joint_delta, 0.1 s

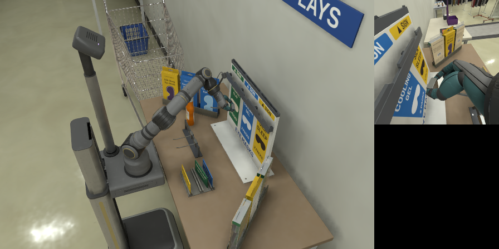R joints 39 38 84 79 96 -97 -15, 573 -6 324, 74 -4 -67, -30 -91 -27, 14, tips 12 20 104, 13 55 105, 6 38 53. Torso joints 577. Base. Camera 10 -1111 1344, 21 70 -68, 95 -30 -3

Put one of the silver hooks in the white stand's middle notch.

R499469498479445542390486t501516496i502485495m500500500 B500500500
